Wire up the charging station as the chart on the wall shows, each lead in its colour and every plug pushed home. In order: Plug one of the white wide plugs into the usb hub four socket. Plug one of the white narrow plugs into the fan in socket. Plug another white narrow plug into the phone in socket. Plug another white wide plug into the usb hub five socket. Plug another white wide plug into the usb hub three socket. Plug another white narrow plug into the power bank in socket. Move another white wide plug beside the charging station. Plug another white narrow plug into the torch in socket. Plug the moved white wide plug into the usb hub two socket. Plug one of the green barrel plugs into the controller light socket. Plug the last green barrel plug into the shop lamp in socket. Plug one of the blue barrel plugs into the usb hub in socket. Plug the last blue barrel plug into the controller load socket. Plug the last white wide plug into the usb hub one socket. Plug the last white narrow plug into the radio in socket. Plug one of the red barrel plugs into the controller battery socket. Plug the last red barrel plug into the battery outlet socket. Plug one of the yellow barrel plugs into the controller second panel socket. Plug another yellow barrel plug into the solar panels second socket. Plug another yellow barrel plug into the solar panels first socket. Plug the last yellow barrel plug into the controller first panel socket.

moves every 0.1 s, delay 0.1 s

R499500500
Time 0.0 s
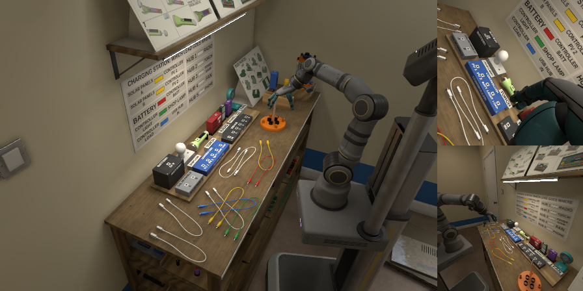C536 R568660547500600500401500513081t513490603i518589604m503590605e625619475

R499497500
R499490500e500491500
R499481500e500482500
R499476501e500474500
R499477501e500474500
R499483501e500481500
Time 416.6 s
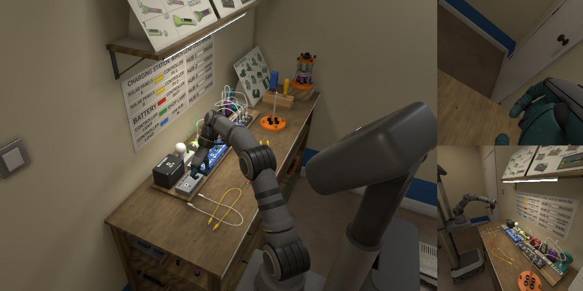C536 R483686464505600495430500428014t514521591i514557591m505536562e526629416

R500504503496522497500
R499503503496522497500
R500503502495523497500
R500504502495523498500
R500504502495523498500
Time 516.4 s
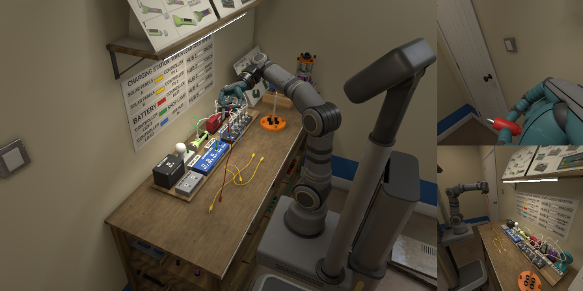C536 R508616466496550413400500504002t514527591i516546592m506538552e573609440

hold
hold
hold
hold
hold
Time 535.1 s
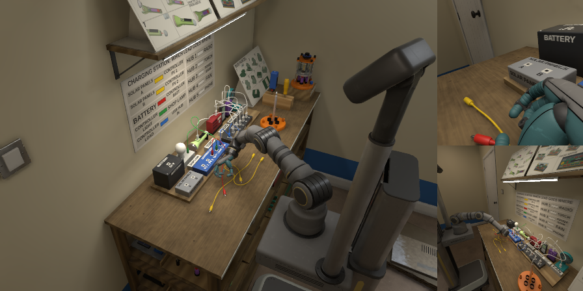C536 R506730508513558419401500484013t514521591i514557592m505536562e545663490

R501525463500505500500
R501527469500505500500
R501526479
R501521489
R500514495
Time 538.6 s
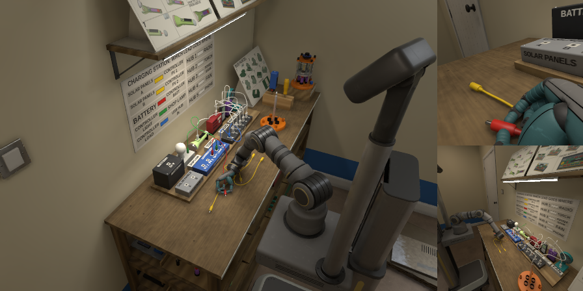C536 R505742495507558419400499490003t515526591i516544592m505538557e542660487

R501478500t501514493m500500498
R500468500t501513494i503488492m500500498
R500464500t501509496i502491494m500500498
R500468500t501508497i502492495m500500498
R500476500t501509496i502491494m500500498
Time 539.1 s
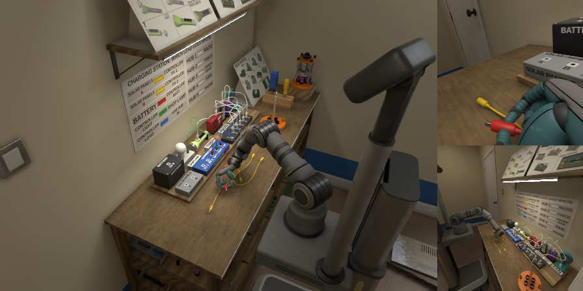C536 R506732495508558419400500491003t515526591i516544593m506538554e543652485

Rt501511495i502490493
R500494500t501507497i502492495
hold
hold
hold
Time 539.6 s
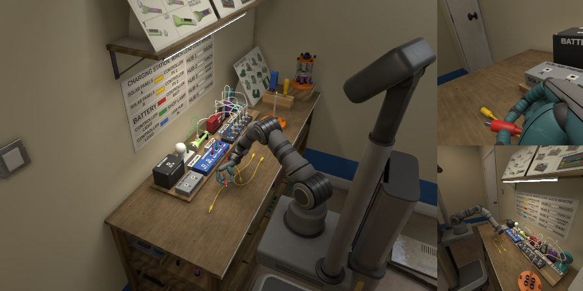C536 R506727495508558419400500490003t515526591i516544593m506538553e544648484

hold
hold
R497493500504499500500
R495486500508498501500
R491475500514496502500
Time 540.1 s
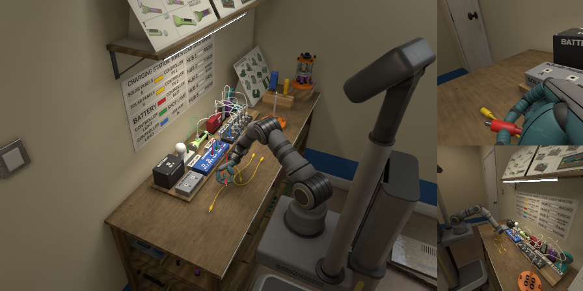C536 R506726495508559420401500490003t515526591i516544593m506538553e544648483

R489469500518495503500e498466474
R487464500521494503500
R487463500522493504500t501509496
R486462500522493504500t501510496i502490494
R486463499522493505500t501511495i502489493
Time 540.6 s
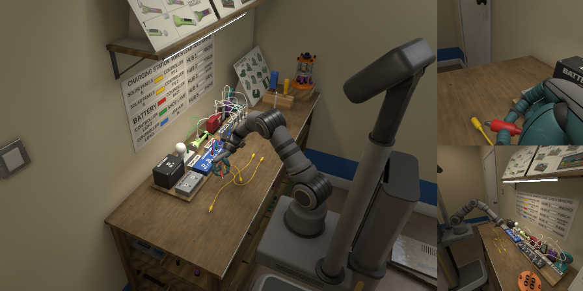C536 R501714496511579439402500482003t515526591i516544593m506538553e543634473

R486463499522494505500t501510496i502490494
R486464500521494506500t500507497i501492495
R485466501521494506500t501507497
R483470502521493506500
R479476503521494507500
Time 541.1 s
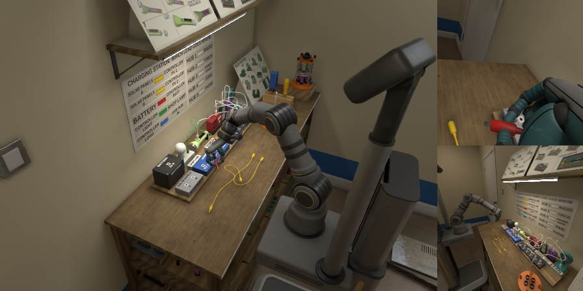C536 R495699497508594468404499473003t514526591i517545593m506538553e548622461

R476482505522494507500
R471490507521494508500
R468495509521494508500
R466500510521494509500t501508497
R465501510521494509500t501509496i501491494
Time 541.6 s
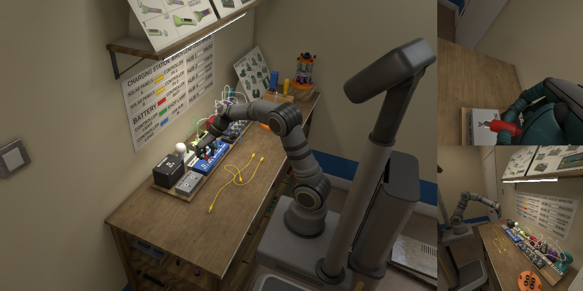C536 R483694500499600499407499464003t514526591i517544593m506538553e550618455

R465501510521494510500t501511495i501489493
R465501511521494510500t502512495i502488492
R466501511520494510500t502513494
R466502511520494511500t502514493i503486490
R466502510520494511500
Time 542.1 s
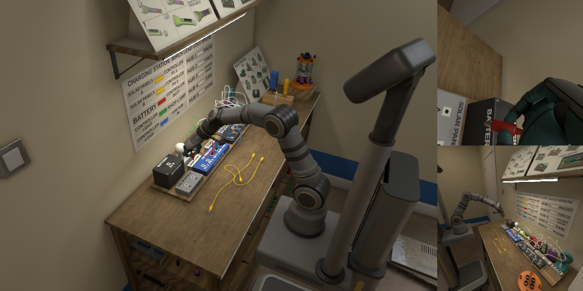C536 R468694506485595528411499455003t514526591i516544593m506538553e547619454

R465503511520494512500
R462505513519494512500
R459509515518495511500e483517512
R459513517513496509500e478523514
R462517517509498506500e476527515
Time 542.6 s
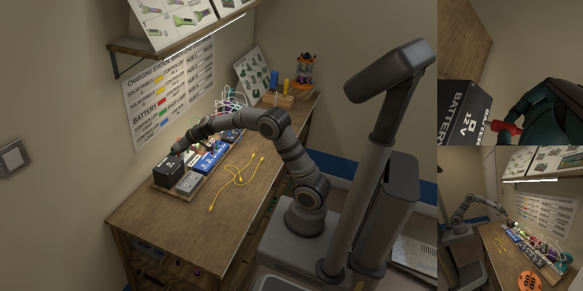C536 R452696512468580550415498447003t514526591i516544593m506538553e543623457

R470517514504499503500
R478514511
R487508506
Rt502512494i502488492
Rt502508497i502492495
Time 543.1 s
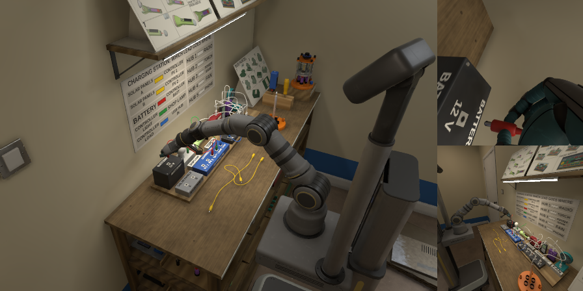C536 R441702517464577553416498446003t514526591i516544593m506538553e535633462

Rt501507497i501493495
Rt501507497
hold
hold
hold
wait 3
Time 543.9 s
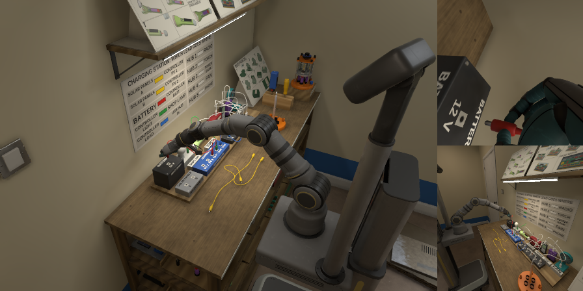C536 R441702517464576553416498446003t514526591i516545592m506538553e534633462

R503510500502500501500
R506518500503500501500
R505521501503500501500
R502515501
R500508501
hold
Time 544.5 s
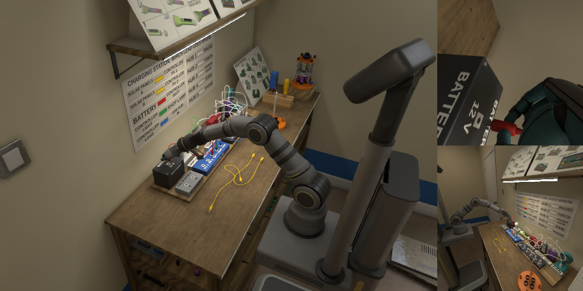C536 R442707517463574556416499446003t514526591i516545592m506538553e535634465

hold
R500500500
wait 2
R499501500
R499502500500500501500
R498503500
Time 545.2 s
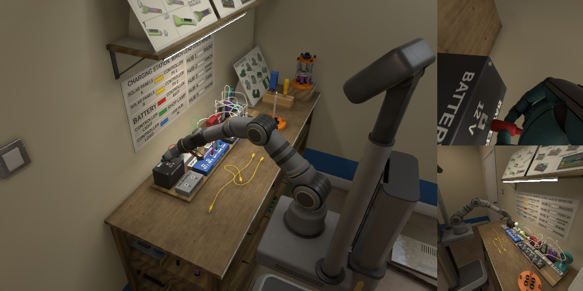C536 R442709517463574556416499446003t514526591i516545592m506538553e535635465

R498503501
R497502502
R497502502
R498502501
R500502500
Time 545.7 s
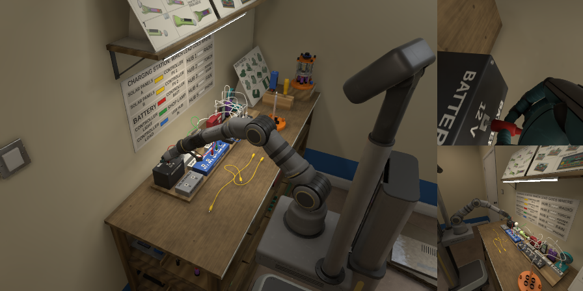C536 R441710517462574556416498446003t514526591i516545592m506538553e534636466

R501503500
R502503500
Rt501508497i501492496
Rt502509496i502491495
Rt502510496i502489494
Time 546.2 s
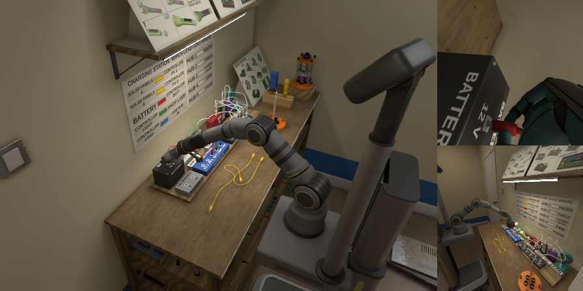C536 R441710517462574556416498446003t514526590i515545592m506538553e534636466

Rt502511495i503488493
Rt502513494i503487491
Rt502514494i503486491
R501502501t503520489i505481485m500500501
R501504501t504524485i506477480
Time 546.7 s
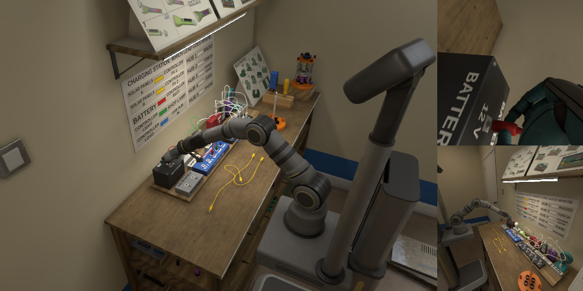C536 R441710517462574556416498446003t514526590i516545593m506538553e534636466

R501505502t504525484i506477479
R501506502
R501507502m500500499
R501507502
R501507502
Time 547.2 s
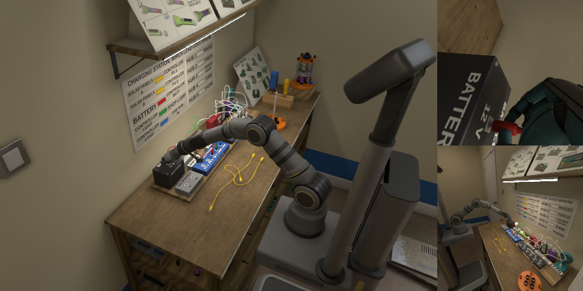C536 R441711517462574556416498446002t514527591i515545593m506538553e535637467

hold
hold
R502508503
R503509503
R503511504
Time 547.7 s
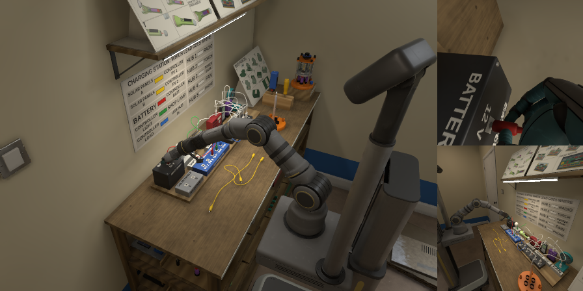C536 R441711517462574556416498446002t513527590i515545593m506538552e535637467

R503511504
hold
R503508504
hold
hold
hold
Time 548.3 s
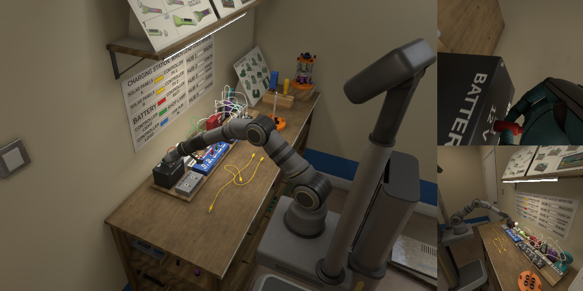C536 R441713517462574556416497446002t512528590i515546593m506538552e535637468

R502504502
R502502502
R501500501
R501499501
R501498501
R501497501
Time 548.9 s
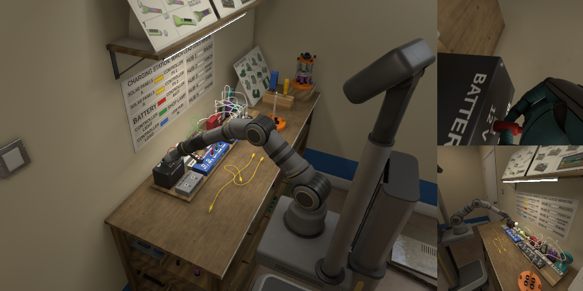C536 R441713517462574555416498446002t512528590i515546593m506538552e535637467

Rt506525483i507475477
hold
hold
R501500501
R501502501
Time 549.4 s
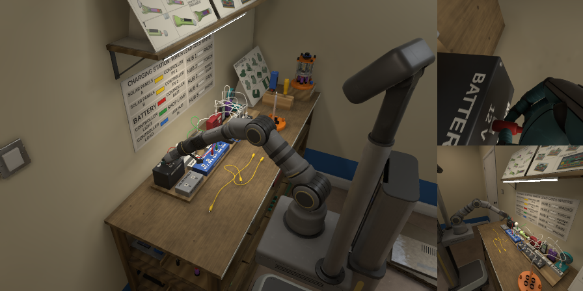C536 R441712517462574556416498446002t513528591i515546593m506538552e535637467

R501504501
R501505501
hold
hold
hold
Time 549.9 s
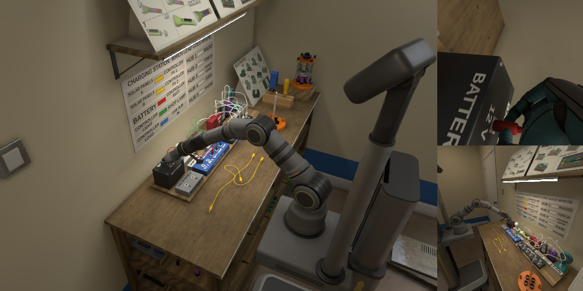C536 R441712517462574556416498446002t513528591i515546593m506538552e535637467

R501504501t502514493i503485490
R501503501t501500500i500499500
Rt500499500i500501500
R501501501t501498500i500502500
R503498498t501498500i500502500
R504492495t501497500i500502500
R507481490499500499500t500492500i498510498m500499504
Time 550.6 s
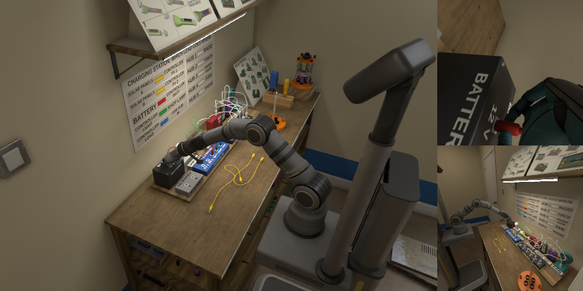C536 R441713517463574556416498446005t513525591i515548594m506538552e535637467

R509470487498500498500t500494500i498510498m500498506
R508457489496500497500t501498499i499507498m500498506
R506448492494500495500t501502500m500500505
R510445493490501492500m500501504
R516447491487503490500m500501503
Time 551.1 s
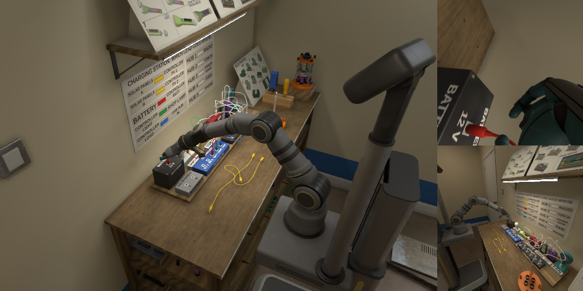C536 R444700513464577553416498446014t514520590i514557592m506536559e538629461

R528458487485506489500m500500502
R537470483484508489500
R544482480483509490500m500500501
R547489478483509491500
R549492477482509491500
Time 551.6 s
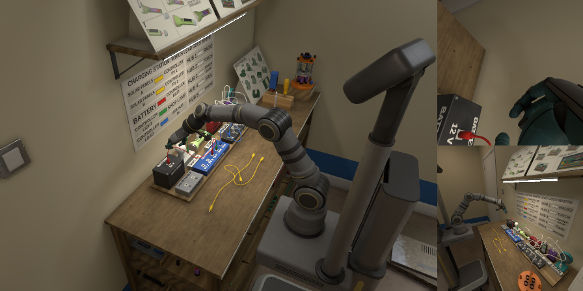C536 R456684506480590538412500453013t514522591i514557592m506536562e544621452

R550494475482509491500
R550494475481509492500
R549494475482509492500
R547494477482509493500
R544495479483508494500
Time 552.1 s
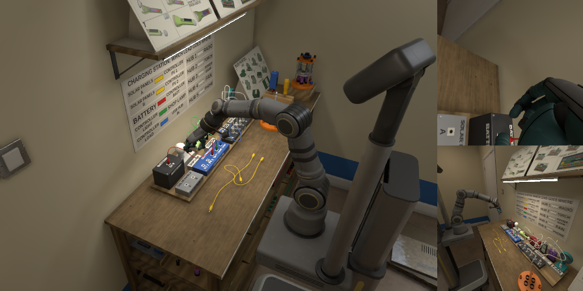C536 R477681495494599516406500465013t514522591i514557592m506537562e556613446

R538496482485507495500
R530497485488505496500
R519498490492503497500
hold
hold
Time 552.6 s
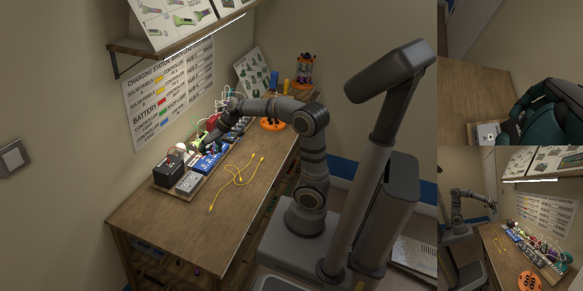C536 R492679487501600496403500474013t514522591i514557592m506537562e566610442

hold
R500500501500500500500
hold
B500497500
B500489500
B500477500
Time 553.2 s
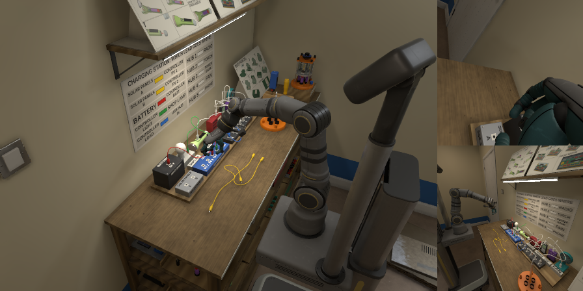C536 R493679487501600495403500475013t514522591i514557592m506537562e566610442

B500465500
B500454499
B500445499
B501438499
B501433499
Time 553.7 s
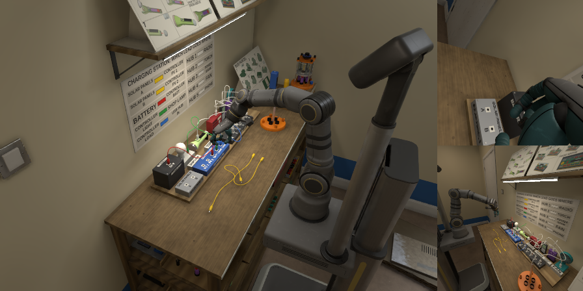C536 R503679507501600495403500475013t514522591i514557592m506537562e575610459

B501431499
B500432500
B500435500
R499500500 B500440499
B500448499
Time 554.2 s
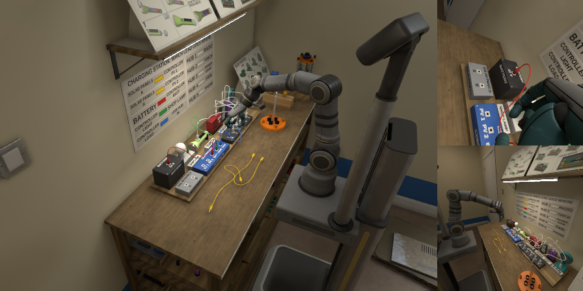C536 R519679538501600495403500475013t514522591i514557592m506537562e590610490

B500458500
R499500498 B500469500
B500482500
hold
hold
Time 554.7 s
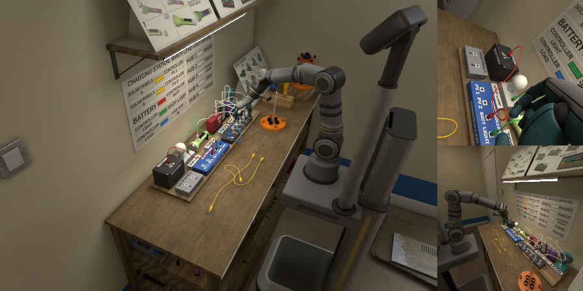C536 R527679553501600495403500475013t514522591i514557592m506537562e599610508

hold
hold
hold
hold
R504501506498497500500
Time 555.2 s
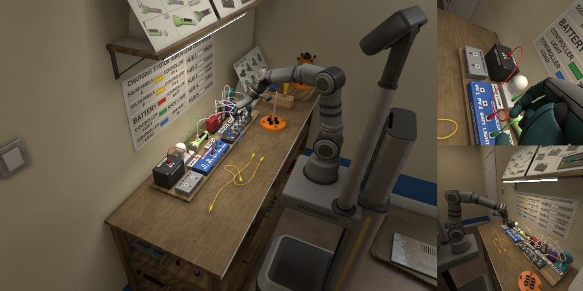C536 R526679552501600495403500475013t514522591i514557592m506537562e599610508

R508503510497494499500
R509505509495488498500
R507506504494484497500
R506508500493480497500
R505509498492479496500
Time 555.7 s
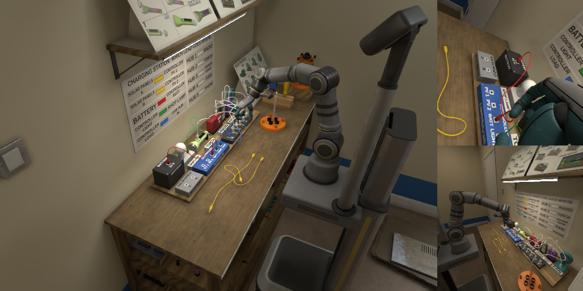C536 R529681554504599490408500462013t514522591i514557592m506537562e595611511

R506509498492479496500
R505509497492479495500
R505508497493479495500
R505508497493479494500
R505508497494479494500
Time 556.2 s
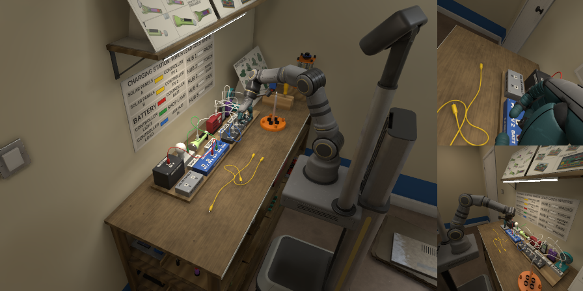C536 R532684553515597482424500435013t514522591i514557592m506537562e586616518

R506509497494479494500
R506509497495479494500
R506509497495479493500
R505508497496479493500
R505509496496479492500
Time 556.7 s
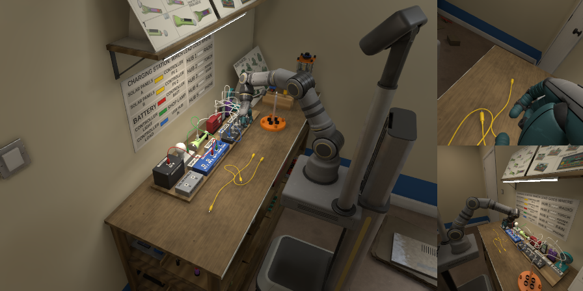C536 R535688551529594482447500415013t514522591i514557592m506537562e578622524

R505509496497479492500
R506509496497479492500
R506508497497479492500
R506509497498479492500
R505509496498479492500
